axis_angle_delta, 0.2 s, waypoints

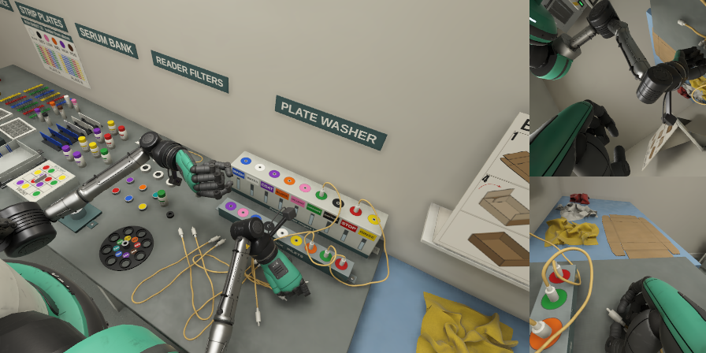R 459 -241 15, 42 -22 -88, -50 -87 -2, 6, tips 18 32 107, 18 62 108, 6 43 74, -10 40 66, -22 40 59. L 462 -37 279, 54 -84 10, 84 54 0, 6, tips 17 -32 106, 18 -62 108, 6 -44 74, -10 -40 66, -21 -39 59. Base. Camera 77 -306 754, 63 32 -70, 51 -86 7

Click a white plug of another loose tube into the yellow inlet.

right position: -0.7 0.1 -0.4; rotation: 0.00 0.00 -1.00 4.0; gripper: 0.6; thumb: 0.0 -0.1 0.0; index: 0.0 0.0 0.0; middle: 0.0 0.0 -0.1; ring: 0.0 0.0 0.0; little: 0.0 0.0 0.0
left position: 0.0 0.0 0.0; gripper: 0.6; thumb: 0.0 0.0 0.0; index: 0.0 0.0 0.0; middle: -0.1 0.0 0.0; ring: 0.0 0.0 0.0; little: 0.0 0.0 0.0
base: 0.0 0.0 0.0
